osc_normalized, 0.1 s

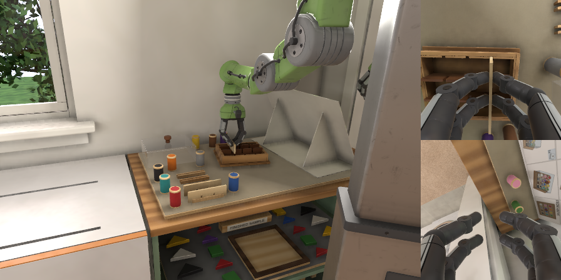R 709 -53 251, 22 20 -96, -27 95 14, 24, tips 18 -20 147, 18 20 147, -18 20 147, -18 -20 147. L 447 441 92, -6 -4 -100, -43 90 -1, 0, tips 19 6 146, 18 -7 146, -18 -7 146, -18 7 146. Base. Camera -588 233 494, 90 26 -35, 28 -96 1

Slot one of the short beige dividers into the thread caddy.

[0.000, 0.000, 0.000, 0.000, 0.000, 0.000, 0.63, 0.000, 0.000, 0.000, 0.000, 0.000, 0.000, 0.000, 0.000, 0.000, 0.000, 0.000, 0.000, 0.012, 0.008, -0.012, 0.000, 0.000, 0.000, 1.00, 0.000, 0.000, 0.000, 0.000, 0.000, 0.000, 0.000, 0.000, 0.000, 0.000, 0.000, 0.000, 0.000, 0.000, 0.000]
